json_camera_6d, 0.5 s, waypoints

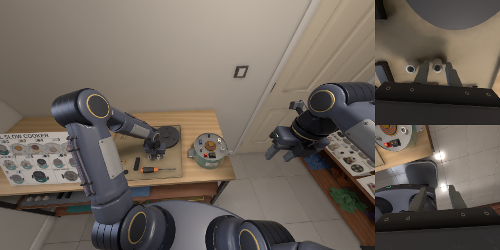R 295 103 408, 0 68 74, 99 8 -7, 48. L -179 195 772, 0 68 74, 100 5 -4, 34. Base. Camera 1593, 0 -68 -74
{"right": {"position": [0.295, 0.103, 0.408], "rotation": [0.111, -0.731, 0.674, 0.994, 0.082, -0.074], "gripper": 0.048}, "left": {"position": [-0.179, 0.195, 0.772], "rotation": [0.065, -0.735, 0.675, 0.998, 0.048, -0.043], "gripper": 0.034}, "base": [0.000, 0.000, 0.000]}

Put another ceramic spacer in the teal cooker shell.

{"right": {"position": [0.296, 0.103, 0.408], "rotation": [0.111, -0.730, 0.674, 0.994, 0.082, -0.075], "gripper": 0.048}, "left": {"position": [-0.179, 0.196, 0.773], "rotation": [0.065, -0.735, 0.675, 0.998, 0.048, -0.043], "gripper": 0.009}, "base": [0.000, -0.001, 0.000]}
